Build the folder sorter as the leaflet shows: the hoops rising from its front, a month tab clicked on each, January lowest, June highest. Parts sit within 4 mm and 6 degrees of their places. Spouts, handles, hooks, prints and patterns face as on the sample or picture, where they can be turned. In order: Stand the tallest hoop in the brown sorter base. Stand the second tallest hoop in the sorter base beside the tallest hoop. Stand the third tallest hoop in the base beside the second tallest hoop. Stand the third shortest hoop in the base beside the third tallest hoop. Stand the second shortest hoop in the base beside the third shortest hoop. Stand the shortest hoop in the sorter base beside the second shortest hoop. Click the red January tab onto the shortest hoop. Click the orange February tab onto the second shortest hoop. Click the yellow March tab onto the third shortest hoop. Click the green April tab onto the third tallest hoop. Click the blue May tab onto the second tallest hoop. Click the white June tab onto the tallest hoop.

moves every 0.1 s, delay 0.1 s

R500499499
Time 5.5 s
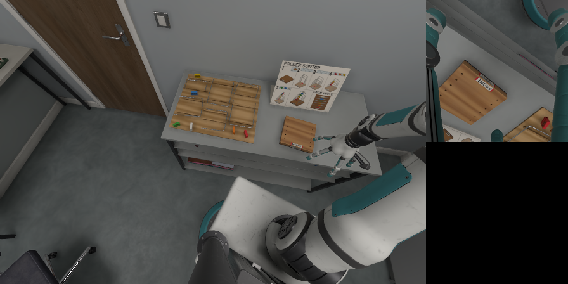C565 R635683316500600500412500548158t500410647i585472647m553573647r447573647l415472647e593539270

R500495499
R500488499
R500478498
R500470499
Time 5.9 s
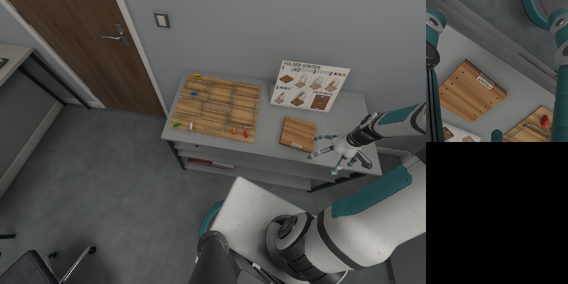C565 R635678316500600500412500548158t500410647i585472647m553573647r447573647l415472647e591537268

R500471499
R500477499
R500486499
R500494499
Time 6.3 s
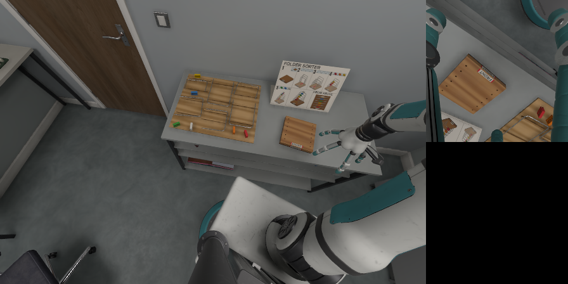C565 R636668316500600500412500548158t500410647i585472647m553573647r447573647l415472647e587533263

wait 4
R500499498
hold
R500499498
hold
hold
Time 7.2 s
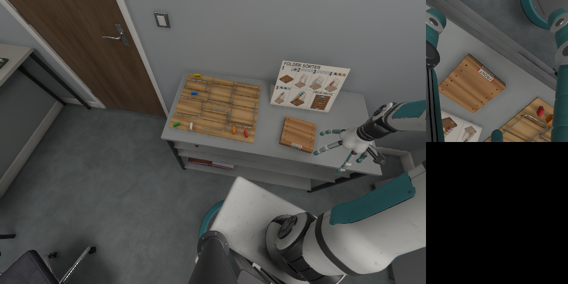C565 R635668316500600500412500548158t500410647i585472647m553573647r447573647l415472647e587533263

hold
B503503500
B509510500
B519521500
B528531500
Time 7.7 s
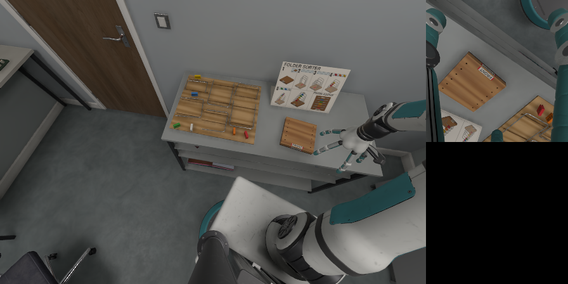C565 R635668317500600500412500548158t500410647i585472647m553573647r447573647l415472647e586534265

B535538500
B539542499
B540545499
B540545500
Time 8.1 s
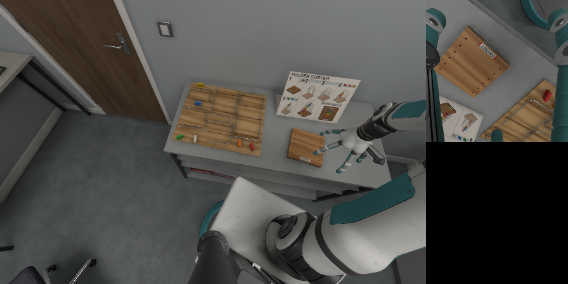C565 R635668316500600500412500548158t500410647i585472647m553573647r447573647l415472647e586533263

B538541500
B533536500
B526529500
B518520500
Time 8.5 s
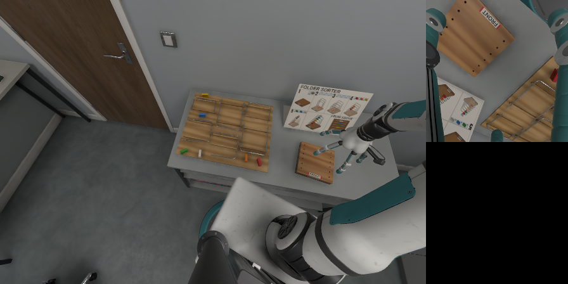C565 R636668315500600500412500548158t500410647i585472647m553573647r447573647l415472647e587533261

B508509499
hold
hold
R500499499
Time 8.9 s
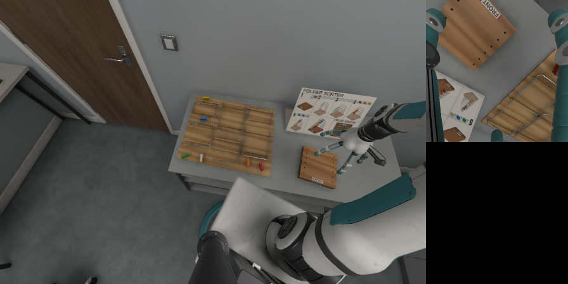C565 R636668315500600500412500548158t500410647i585472647m553573647r447573647l415472647e587533262

hold
hold
hold
hold
